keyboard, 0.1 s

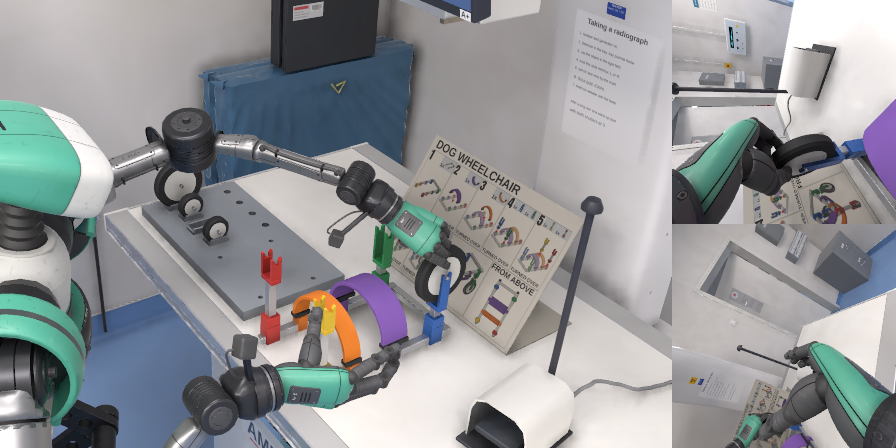R 63 721 895, 42 -11 90, 89 21 -40, 96, tips 15 -12 123, 21 106 124, 4 106 125, -13 107 122, -28 104 102. L 237 872 1311, 55 73 41, -62 2 79, 6, tips 10 -34 123, 15 -65 125, 7 -45 63, -10 -43 56, -22 -42 51. Base. Camera 1066, 3 52 85, 100 -5 0

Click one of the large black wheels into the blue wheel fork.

L> r1 s1 z2 thumb 0 2 0 index 0 -2 0
